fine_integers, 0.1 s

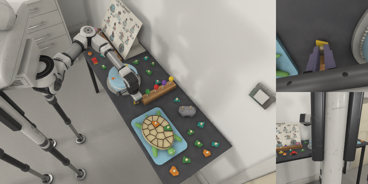R 654 27 812, 11 4 -99, -40 92 -1, 11. Base. Camera 567 -597 1828, 9 56 -83, 99 -16 0
65386,2739,81232,-6186,29612,252,1087,0,0,0

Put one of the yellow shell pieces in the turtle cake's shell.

65815,827,83233,-8894,29018,460,0,-2,-1,0
